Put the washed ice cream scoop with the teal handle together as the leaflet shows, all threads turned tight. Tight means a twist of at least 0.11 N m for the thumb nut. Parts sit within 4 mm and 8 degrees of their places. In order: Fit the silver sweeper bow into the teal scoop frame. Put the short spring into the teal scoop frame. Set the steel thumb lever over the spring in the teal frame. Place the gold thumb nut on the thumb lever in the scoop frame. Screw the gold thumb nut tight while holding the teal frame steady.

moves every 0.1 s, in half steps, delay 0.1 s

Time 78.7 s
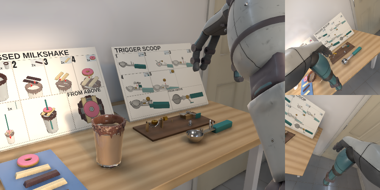C516 R652533507500600500456500590119t521486652i530630654m506630655e768495529 L552531417500600500545500411119t521514652i530370654m506370654e558550307

hold
Ri499500500m500498500
Ri497500500m500476498
Ri494500500m501446482
Ri493500499m502433454
Rm502450448
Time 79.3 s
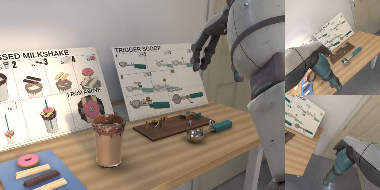C516 R652533507500600500456500590103t521486652i526629653m506590645e768495529 L552531417500600500545500411119t521514652i530370654m506370654e558550307

Rm502478462
hold
Rm501498492
Rm500499494
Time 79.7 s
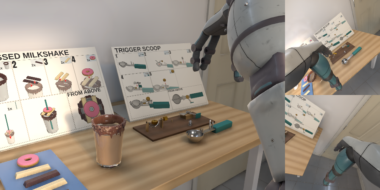C516 R652533507500600500456500590084t521486652i522625654m508555598e768495529 L552531417500600500545500411119t521514652i530370654m506370654e558550307

Li499500500m500502500
Li497500500m500524498
Li494500500m500554482
Li493500499m502567454
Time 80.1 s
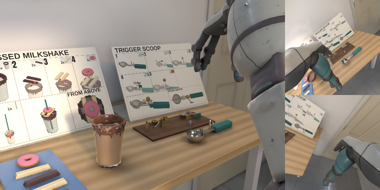C516 R652533507500600500456500590083t521486652i522625654m508554593e768495529 L552531417500600500545500411116t521514652i528371654m506384654e558550307

Lm503549448
Lm502522462
hold
Lm500502492
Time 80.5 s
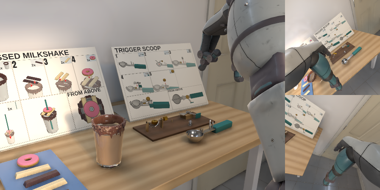C516 R652533507500600500456500590083t521486652i522625654m508554593e768495529 L552531417500600500545500411084t521514652i522374654m508445600e558550307

Lm500501494
B500500505
B500500519
B500500537
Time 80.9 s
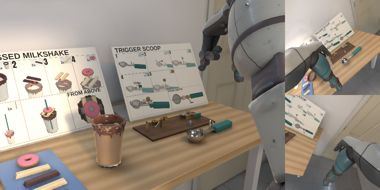C516 R651533507500600500455500590083t521486652i522625654m508554593e768495529 L551531416500600500546500411083t521514652i522375654m508446593e558550307

B500500553
B500500563
B500500566
B500500562
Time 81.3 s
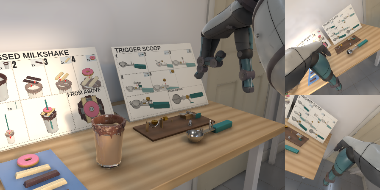C516 R630533494500600500442500581083t521486652i522625654m508554593e746495534 L546531389500600500559500419083t521514652i522375654m508446593e569550286

B500500551
B500500535
B500500516
hold
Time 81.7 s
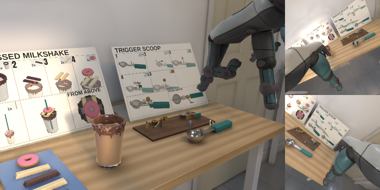C516 R614533481500600500432500573083t521486652i522625654m508554593e719495536 L546531365500600501569500428083t521514652i522375654m508446593e585550263

hold
hold
hold
hold
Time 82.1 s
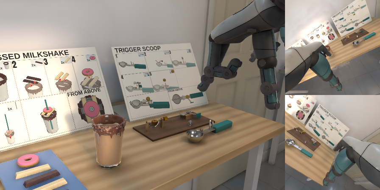C516 R615533482500600500432500573083t521486652i522625654m508554593e720495536 L546531367500600500569500428083t521514652i522375654m508446593e584550263

R479510496500502500500t500503501i499497501 L489512516500508500500t500497501i499503501
R456522491t500506501i499493500 L478524534500516500500t500494501i499507500
R430534488500504500500t500509501i500490500 L464538549500524500500t500491501i500510500
R415538485500506500500t500511501i500490500 L455546559500530500500t500489501i500510500
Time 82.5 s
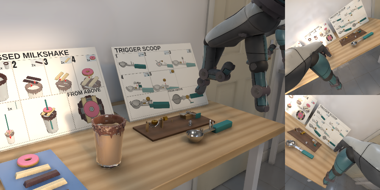C516 R609536480500600500433500574076t522491653i521619655m508554593e716496536 L543534371500600500564500423076t522509653i521381655m508446593e583549264

R408542482501506502500t500511500i500491500 L452550565500532500500t500489500i500509500
R406544481501506502500t500511500i500490500e412508473 L452552568503534501500t500489500i500510500
R404546482502506503500t500511500i500490500 L451552570503534501500t500489500i500510500
R403546480502506503500t500511500i500490500 L451552570503536501500t500489500i500510500
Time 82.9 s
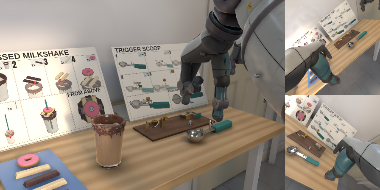C516 R590545477500600500436500577056t522504653i521607655m508554593e698498531 L533544384500600499544499410056t522496653i522393655m508446593e579545268

R403548480501508502500t500511500i500490500 L451554570503536501500t500489500i500510500
R401546481501508502500t500510500i500489500 L448554570503534501500t499490500i500511500
R401546481502506503500t500510500i501489500 L450552569501534502500t500490500i501511500
R403544480502506503500t500510500i501489500 L453552569501534502500t500490500i500505500
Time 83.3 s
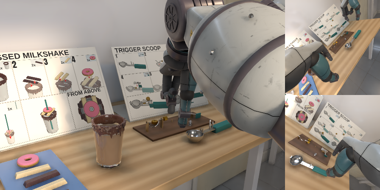C516 R570554473500600501440499580037t522517653i522594655m508554593e679502523 L523555399501600499520499402037t521483653i522406655m508446593e571538276

R404544482502506503500t500510500i501494500 L457548565503532501500t500490500i500505500
R404546482501506502500t500510500i501495500 L461542555503528501500t500501500i500504500e463480552
R403546480502506503500t500500499i500496499 L468534544501522502500t500498499i501509499m500500498e470486548
R403544480502506503500t500503499i500492499m500500498 L475526533500516500500t500499500i500502500m500499500
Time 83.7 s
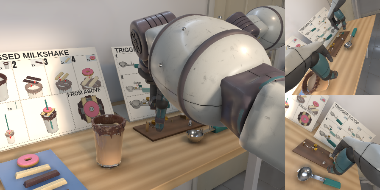C516 R550564469500600502444499583021t522529653i523586655m508554593e662507513 L514564411500600500498500400026t521476653i522412655m508446593e563530287

R411540483502506503500t500501500i500499500m500501500 L485512518t500499500
R425534486502506503500t500503500 L497504506501504502500t500495499i500502499m500499500
R445532488t500499500i500502500e460538463 Lt500497500i500499500m500500501
R463524492t500503499i500496499m500500499e472546479
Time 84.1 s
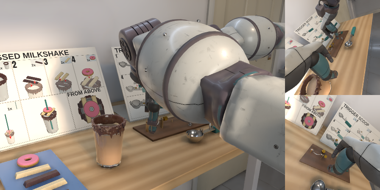C516 R532572466500600503448498585019t522530653i523583655m508555593e648513500 L511567415500600500492500400022t522473653i523415654m508445592e560529293

R480516498t500501500i500501500m500500501e486532492
Ri499500500m500499500e495516499
Rt500504500i500497500m500500499
Rt500509498i501491498m500499496
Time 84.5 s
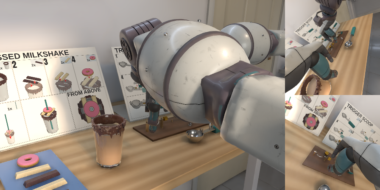C516 R528575465499600503448497585017t522531653i523582654m508554592e644520497 L511567415500600500492500400022t522471653i523413655m508446593e560528293

Rt499500500i500502500m500500501
R500500500500502500500m500500502
R493506509t499498501i499505501
R479516524498502501500t500501500i500498500m500501500
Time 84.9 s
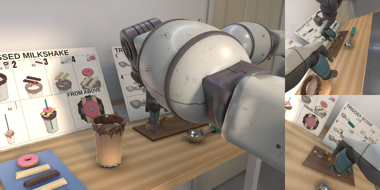C516 R528575465499600503448497586015t521533653i523583654m509554593e644520497 L511567415500600500492500400022t522471653i523413655m508446593e560528293

R478524529t500500501i499501501
R483526519t501501500i500501500
R494524506t501506499i501496499m500500499
R498524501t500501500i500499500m500500501
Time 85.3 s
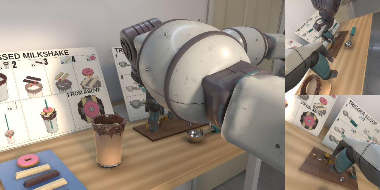C516 R525580470499600502449498586015t521534653i523583655m509555592e643522497 L511567415500600500492500400022t522471653i523413655m508446593e560528293

R501520502
R501516502
R500510500
hold
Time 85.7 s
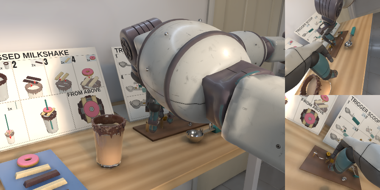C516 R525584470498600502449497586013t521535653i523582655m509555593e643525497 L511567415500600500492500400022t522471653i523413655m508446593e560528293

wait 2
Rt500503500i500496500
Rt500504500i501495500
Rt500504500i501495500
Rt500504500i501495500
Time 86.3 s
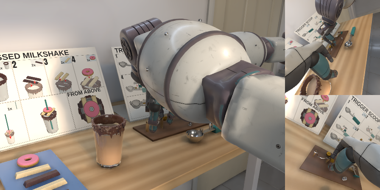C516 R525584470498600502449497586010t521537653i523579655m509555593e643525497 L511567415500600500492500400022t522471653i523413655m508446593e560528293

Rt500504500i500495500
Rt500504500i500495500
Rt500504500i501495500
Rt500504500i500499500
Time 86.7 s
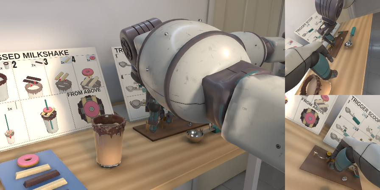C516 R525584470498600502449497586003t522541653i524574655m509555593e643525497 L511567415500600500492500400022t522471653i523413655m508446593e560528293

Rt500501500i501497499
Rt500505498i501493497m500500498
Rt501509497i502488496m500499496
Rt501511496i502487496
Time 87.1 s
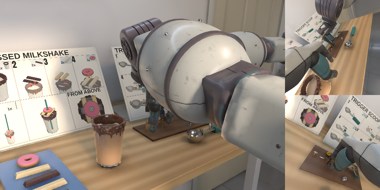C516 R525584470498600502449497586001t522543653i524572655m509555593e643525497 L511567415500600500492500400022t522471653i523413655m508446593e560528293

R500494500i502489497m500500496
R500486500m500500496
R500472500m500500496
R500462500m500500496
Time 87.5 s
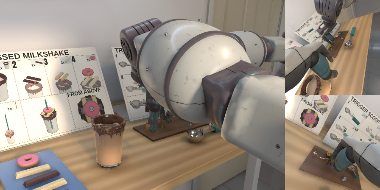C516 R525583470498600502449497586000t522543653i525571655m509554588e643524497 L511567415500600500492500400022t522471653i523413655m508446593e560528293

R510456497
R528458488m500500496
R551468477500498500500
R573482467499494498500m500500496
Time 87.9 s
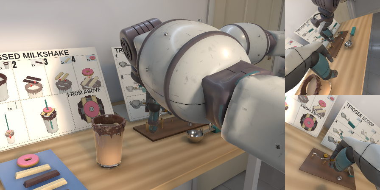C516 R527575469498600502449497586000t521543653i525571655m509554583e645520498 L511567415500600500492500400022t522471653i523413655m508446593e560528293

R589496462499494498500
R594502459501494497500
R590504459501494497500t502510497m500502499
R583506463498494497500
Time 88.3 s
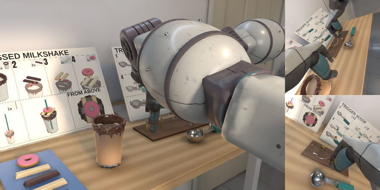C516 R544572461498600503445496584000t521543653i525571655m509554580e653516506 L511567415500600500492500400022t522471653i523413655m508446593e560528293

R563516473498496497500
R535532484
R512542493
R502540499
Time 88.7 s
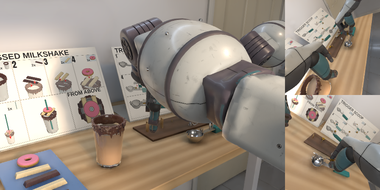C516 R557575455498600502443497582000t522543653i525571655m509556579e657517511 L512567415499600500492500400022t522471653i523413655m508446593e560528293

R500526500
R500512500 L500498500
hold
hold
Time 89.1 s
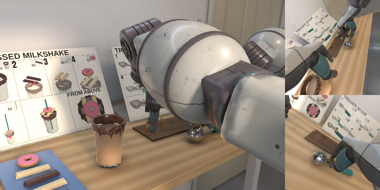C516 R557581455499600502443498582000t522543653i525571655m509556579e657520511 L511567415500600500492500400022t522471653i523413655m508446593e560528293

hold
R497506502498502501500
R494512506499506503500
R494514506
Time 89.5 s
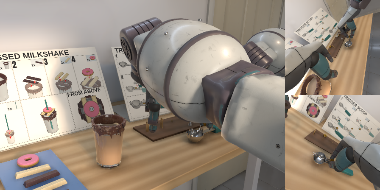C516 R557582456498600502444498583000t522543653i525571655m509556579e656521511 L511567415500600500492500400022t522471653i523413655m508446593e560528293

R497512502
R500510500
R502508499
R500508500t503511497
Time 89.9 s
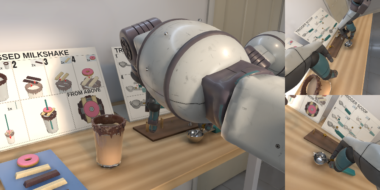C516 R556584456498600502445497584000t522543653i525571655m509556579e656521511 L511567415500600500492500400022t522471653i523413655m508446593e560528293

R500508500
R500508500
R500506500
hold
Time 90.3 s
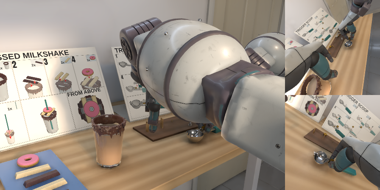C516 R556586456498600502445497584000t522543653i525571655m509556579e656522511 L511567415500600500492500400022t522471653i523413655m508446593e560528293

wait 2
Rt501505499i500495499
Rt500499500i500499500
Ri500501500
hold
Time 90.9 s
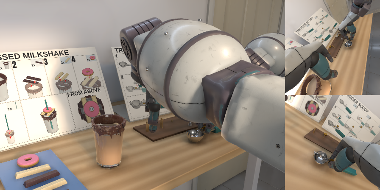C516 R556586456498600502445497584002t522542653i525571655m509556579e656522511 L511567415500600500492500400022t522471653i523413655m508446593e560528293

Rt501500500i500501500
Rt500499500i500501500
Rt500495500i499506500m500500501
Rt500490500i499511499m500501504
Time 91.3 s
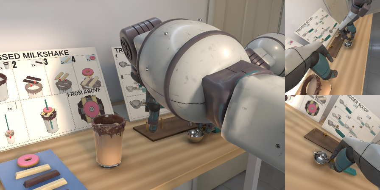C516 R556586456498600502445497584004t522540653i525573655m509556579e656522511 L511567415500600500492500400022t522471653i523413655m508446593e560528293

Rt499492500i498510499m500498508
Rt500496500i499506500m500496507
Rm500497506
Rm500499505
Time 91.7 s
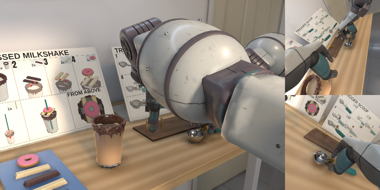C516 R556586456498600502445497584016t522532653i523583654m509554586e656522511 L511567415500600500492500400022t522471653i523413655m508446593e560528293

R500496500m500500503
R500488500m500500503
R500472500m500501502
R500456500m500501502
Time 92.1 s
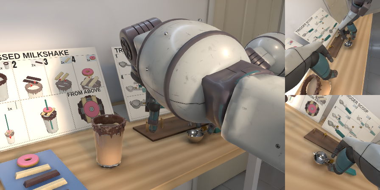C516 R556585456498600502445497584016t522533653i523584655m509553590e656522511 L511567415500600500492500400022t522471653i523413655m508446593e560528293

R496448516500494500500
R490450543500482500500m500501501
R485468565501474502500
R484494576503472501500
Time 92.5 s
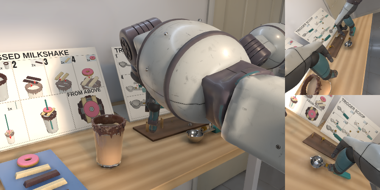C516 R555575459498600502441497580016t522533653i523584655m509554592e659517513 L511567414500600500492500400022t522471653i523413655m508446593e560528293

R485518562503476501500
R492534535501486502500
R496532509
R498518501
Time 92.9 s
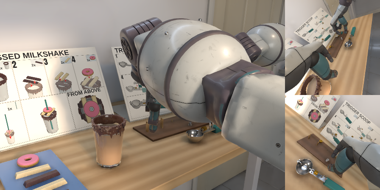C516 R553577472497600503428496570016t522533653i523584655m509554593e667519520 L511567415499600500492500400022t522471653i523413655m508446593e560528293

hold
hold
hold
hold
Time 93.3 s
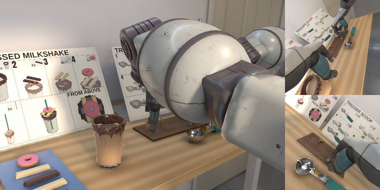C516 R552580472497600503428495570016t522533653i523584655m509554593e667521520 L511567415500600500492500400022t522471653i523413655m508446593e560528293

R485510511t500501500i500498500
R473520518
R477526516t500505499i500494499m500500498
R488524507t500502500i500498500m499500500
R497522502501498502500t500502500i500497500
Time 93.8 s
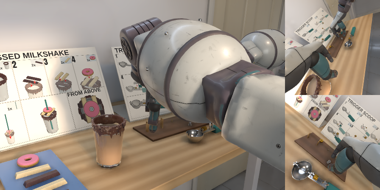C516 R549583474497600503428496570014t522534653i523581655m509555593e665523519 L511567415500600500492500400022t522471653i523413655m508446593e560528293

R499522498t500498500i500501500m500500501
R499518498t499500500
R500514500
R500508500
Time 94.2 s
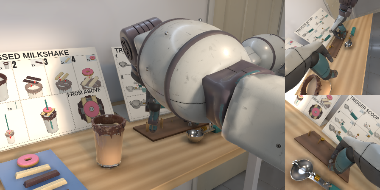C516 R548588475496600503428495569012t522535653i523580655m509555593e665525520 L511567415499600500492500400022t522471653i523413655m508446593e560528293

hold
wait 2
Rt500502500i500498500
Rt500504500i500497500
Ri500496500
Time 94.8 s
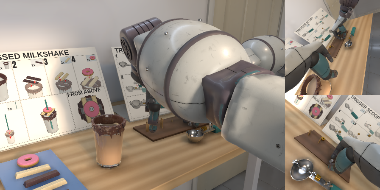C516 R548588474496600503428495569011t521536653i523580655m509555593e665526520 L511567415500600500492500400022t522471653i523413655m508446593e560528293

Rt500503500i500496500
Rt500503500i500496500
Ri500496500
Rt500503500i500496500
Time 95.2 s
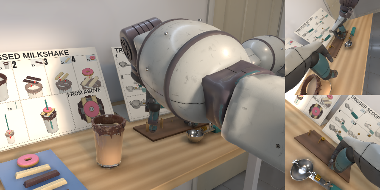C516 R548588474496600503428495569005t521540653i524575655m509555593e665526520 L511567415500600500492500400022t522471653i523413655m508446593e560528293

Rt500503500i501496500
Rt500503500i501496500
Rt500501499i500498499
Rt501505499i501495498m500500497
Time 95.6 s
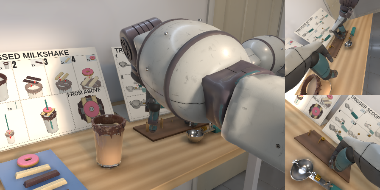C516 R548588474496600503428495569001t521542653i524572655m509555593e665526520 L511567415500600500492500400022t522471653i523413655m508446593e560528293

Rt501508498i501492497m500499496
R500498500t501508498
R500494500t501509498i501492498m500500496
R500482500m500500496
